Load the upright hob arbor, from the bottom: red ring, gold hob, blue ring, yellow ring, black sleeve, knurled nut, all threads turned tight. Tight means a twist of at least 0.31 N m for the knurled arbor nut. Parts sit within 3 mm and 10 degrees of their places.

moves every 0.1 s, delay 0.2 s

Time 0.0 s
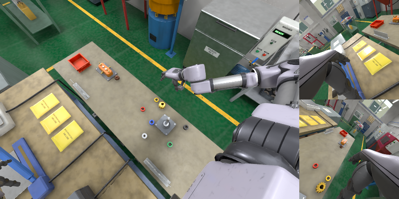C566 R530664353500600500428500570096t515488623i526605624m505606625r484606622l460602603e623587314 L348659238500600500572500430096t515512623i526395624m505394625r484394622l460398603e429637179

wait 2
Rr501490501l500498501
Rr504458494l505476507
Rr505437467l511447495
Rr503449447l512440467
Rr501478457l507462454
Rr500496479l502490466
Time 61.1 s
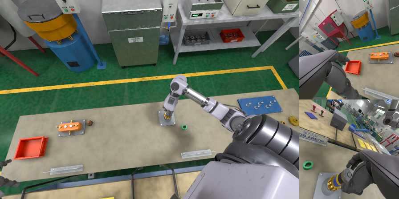C566 R536697321500600500460500408046t515516624i523577626m505577625r489540566l473538559e597637287 L350656233500600500572500431096t515512623i526395624m505394625r484394622l460398603e431633175

R508500481
R506501476t501504500
R497501475t501507500
R484501481t500508500
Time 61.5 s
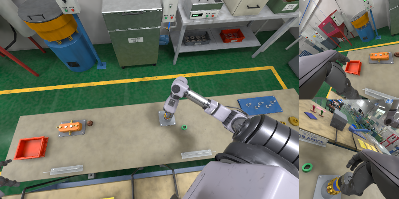C566 R538697317500600501460501408051t514511625i523577626m505577625r489540566l473538559e600637284 L350656233500600500572500431096t515512623i526395624m505394625r484394622l460398603e431633175

R477500490t498509499
R474500502t495508499
R476500514t492504499
R487500524t491497500
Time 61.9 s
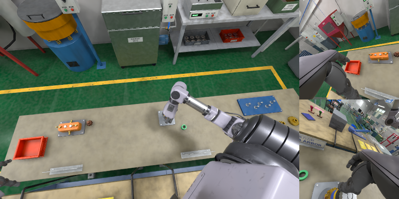C566 R534698309501600500459500409045t523517625i523577626m505577625r489540566l473538559e598640278 L350656233500600500572500431096t515512623i526395624m505394625r484394622l460398603e431633175

R501500526t493490501
R514501522t496487502
R522501514t500486502
R525501501t503489501
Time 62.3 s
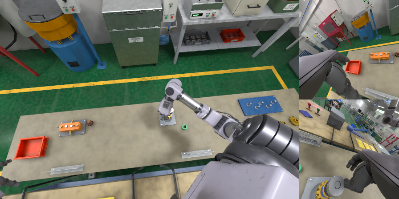C566 R528698315499600500460500408034t512528622i523577626m505577625r489540566l473538559e590642281 L349656233500600500572500431096t515512623i526395624m505394625r484394622l460398603e432633175

R523501490t506494501
R514501481t507499500
R504500477t506503500
R492500479t504506500
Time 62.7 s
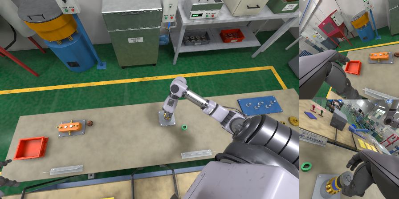C566 R537698317500600501460501408053t510509624i523577626m505577625r489540566l473538559e598637284 L350656233500600500572500431096t515512623i526395624m505394625r484394622l460398603e431633175

R484501482t501509500
R484501484t499511500
R492500487t496511499
R513499503t494507499
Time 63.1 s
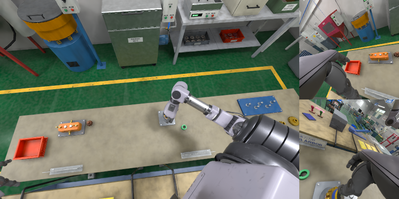C566 R536698309500600500460501409053t521509625i523577626m505577625r489540566l473538559e599639278 L350656233500600500572500431096t515512623i526395624m505394625r484394622l460398603e431633175

R529499522t497501500
R516498539t499498501
R490498540
R482498526t500498500
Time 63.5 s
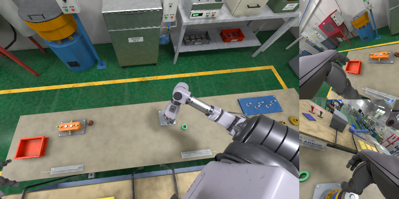C566 R540698310500600501460501408043t515519624i523577626m505577625r489540566l473538559e604636280 L350656233500600500572500431096t515512623i526395624m505394625r484394622l460398603e431633175

R493499510
hold
hold
hold
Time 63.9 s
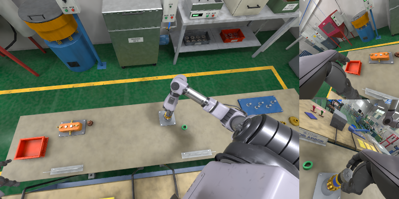C566 R537697321500600500460500408046t515516624i523577626m505577625r489540566l473538559e597637287 L350656233500600500572500431096t515512623i526395624m505394625r484394622l460398603e431633175

hold
Rt500504500i500496500m500497500
Rt500507500i499492500m500493500
Rt500510500i499489500m500490500
Rt500510500i499494500m500493500
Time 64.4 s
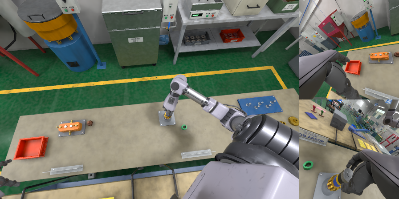C566 R536697321500600500460500408045t515517624i523576626m505577625r489540566l473538559e597637287 L350656233500600500572500431096t515512623i526395624m505394625r484394622l460398603e431633175

Rt501506499i500495499m500497499
Rt502524493i499488496m500490496r500501498l500500498
Rt504538484i498479493m500482492r500500497
Rt505542481i498477492m500480491r500500497l500500497
R500500500500511500500t505543481i498475492m500478491r500500497
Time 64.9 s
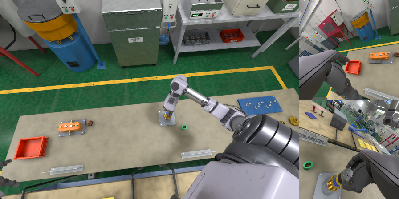C566 R536697321500600500460500408033t515522625i523570626m505571625r489540565l473538559e597637287 L350656233500600500572500431096t515512623i526395624m505394625r484394622l460398603e431633175

R500500500500532500500r500500497l500500498
R500500500500547500500r500500497l500500498
R500500500500553500500i498475491r500501497l500500498
R500500501500553501500
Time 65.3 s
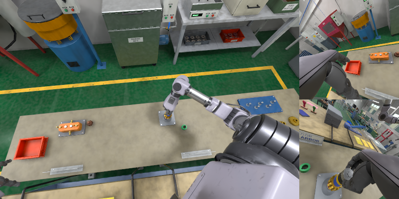C566 R536697321500600500443500418031t514524624i522569626m505570625r489540561l473538556e603634287 L350656233500600500572500431096t515512623i526395624m505394625r484394622l460398603e431633175

R500500501501553501500t506541482i498476492m500479491r500501497l500501498
R500500501501554500500t506540483i498477492m500479492r500501498l500501498
R500500501501554500500
R501500502501552501500
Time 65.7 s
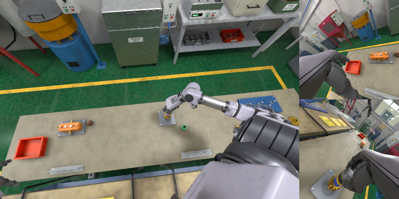C566 R536697320501600500402500479031t514524624i522569626m505571625r488541558l473538554e620623281 L350656233500600500572500431096t515512623i526395624m505394625r484394622l460398603e431633175

R501500501501553500500t506539484m500480492r500501499l500501499
R501500501501554500500
R502500501501554499500t506538484
R502500501501554499500l500501499
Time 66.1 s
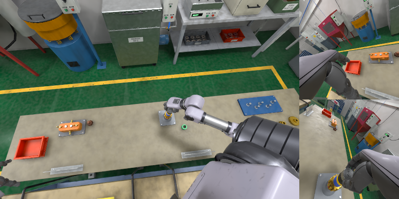C566 R536697321499600499414500552031t514524624i522570626m505570625r488542556l473539552e617631257 L350656233500600500572500431096t515512623i526395624m505394625r484394622l460398603e431633175

R502500501500554499500
R503500501500553499500
R503500501500554499500
R501500500500498500500
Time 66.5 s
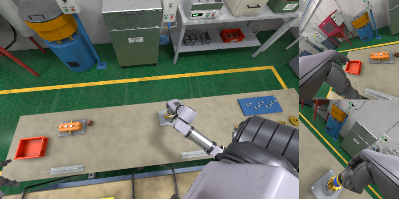C566 R536697321499600500474500597031t514524624i522569626m505570625r488543556l472540551e595642235 L349656233500600500572500431096t515512623i526395624m505394625r484394622l460398603e431633175

R502500500
Rt510538484i498479493
Rt502539484i498477492
hold
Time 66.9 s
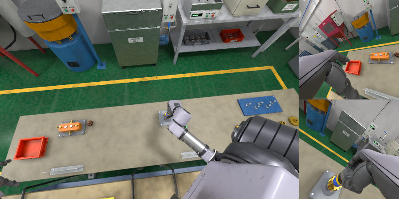C566 R536698321498600500491500600031t518523624i523570626m505569625r488543556l472540551e590644233 L350656233500600500572500431096t515512623i526395624m505394625r484394622l460398603e431634175

hold
R500500500500505500500
R500500500500512500500
R500500500500518500500
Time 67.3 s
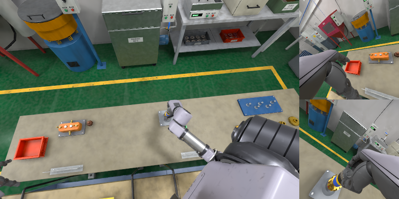C566 R536698321498600500491500600031t518523624i523570626m505569625r488543556l472540551e590644233 L350656233500600500572500431096t515512623i526395624m505394625r484394622l460398603e431633175

R501500500500519500500
R501500500499520499500
R502500500499520499500t509540484m500479492
R503500499500516499500
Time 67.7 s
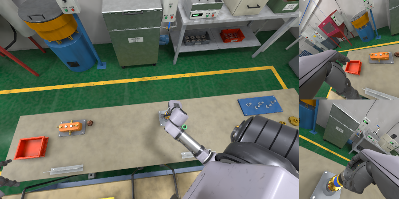C566 R535698321498600500513500599031t511524624i522569625m505570625r488543556l472540551e583645231 L349656233500600500572500431096t515512623i526395624m505394625r484394622l460398603e431633175

R504499499500512499500t514539484i498480493
R502500500500499500500t516539485i498480494m500479492
hold
R502500499
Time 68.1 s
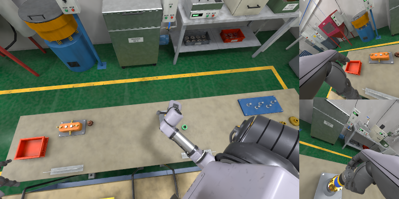C566 R535698321498600500533500594030t507524624i522568625m505571625r488543556l472540551e577647232 L349656233500600500572500431096t515512623i526395624m505394625r484394622l460398603e432634175

Rt515539484i498480493
hold
Rt514534487i498483494m500482493
Rt506515497i499493498m500492498
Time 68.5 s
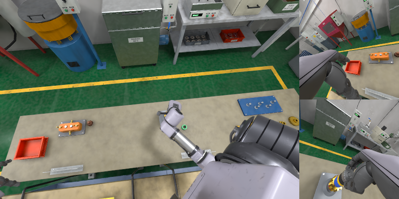C566 R535698321498600500528500596031t509523624i522568626m505571625r488543556l472540551e578647231 L350656233500600500572500431096t515512623i526395624m505394625r484394622l460398603e431633175

Rt499500500i500501500m500500501
Rt500499500m500501500
Ri500501500
Rt501500500m500501499
Rt501498500i500501500m500502500
Rt502494500i500505500m500506500r500499502l500499502
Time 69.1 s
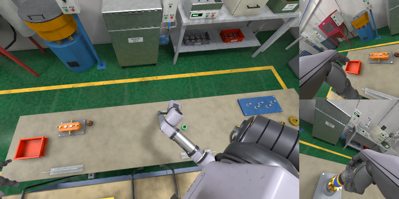C566 R535698321498600500529500596036t509521624i523571626m505573626r488543556l472540551e578647231 L350656233500600500572500431096t515512623i526395624m505394625r484394622l460398603e431633175

R500500500t504492500i501508500m500508500r500499505l501498505
Rt504496500m500505499r500499505l501497506
Rt504499500i500503499m500501499r500499505l500498505
Rt502502500i500499500m500498500r500499505l500500504
Rt501499501i500501500m500500501r500499505
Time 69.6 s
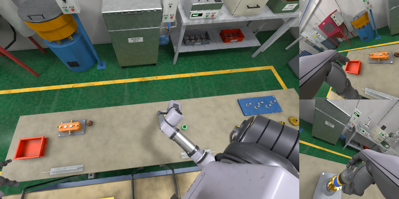C566 R535698321498600500529500596050t512514624i523578626m505580625r488542560l473538555e578647231 L350656233500600500572500431096t515512623i526395624m505394625r484394622l460398603e431633175

R500495500t501495500i500505500m500504500
R500489500t501494500i501506500m500505500l500500501
R500481500m500504500
R500475500
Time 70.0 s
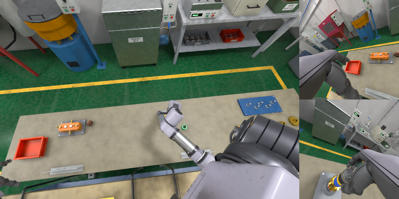C566 R535697321498600500529500596051t514514625i523580626m505580626r489540566l473538559e578647231 L350656233500600500572500431096t515512623i526395624m505394625r484394622l460398603e431633175

R500470500
R500470500
R500475501
R500481501
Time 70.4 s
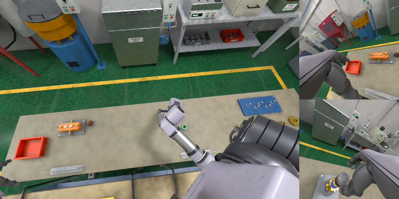C566 R535687321498600500529500596059t515509624i524584626m505584625r489540566l473538559e577647231 L350656233500600500572500431096t515512623i526395624m505394625r484394622l460398603e431633175

R500489500
hold
hold
hold
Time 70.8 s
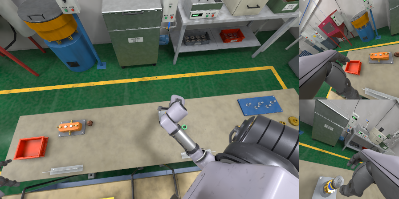C566 R535679321498600500529500596059t515509624i524584626m505584625r489540566l473538559e575647232 L350656233500600500572500431096t515512623i526395624m505394625r484394622l460398603e431633175

hold
hold
R499500500
hold
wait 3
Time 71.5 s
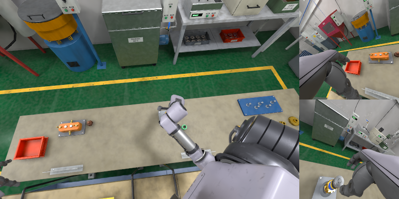C566 R535679321498600500529500596059t515509624i524584626m505584625r489540566l473538559e574647231 L350656233500600500572500431096t515512623i526395624m505394625r484394622l460398603e431633175

hold
hold
hold
hold
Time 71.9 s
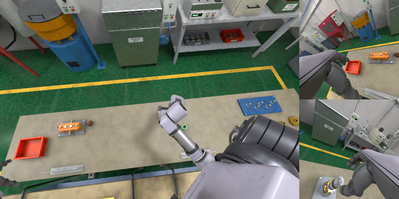C566 R535679321498600500529500596059t515509624i524584626m505584625r489540566l473538559e574647231 L350656233500600500572500431096t515512623i526395624m505394625r484394622l460398603e431633175

hold
hold
hold
hold
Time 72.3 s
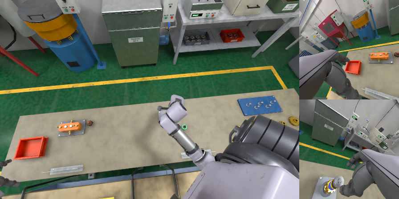C566 R535679321498600500529500596059t515509624i524584626m505584625r489540566l473538559e574647231 L350656233500600500572500431096t515512623i526395624m505394625r484394622l460398603e431633175

done
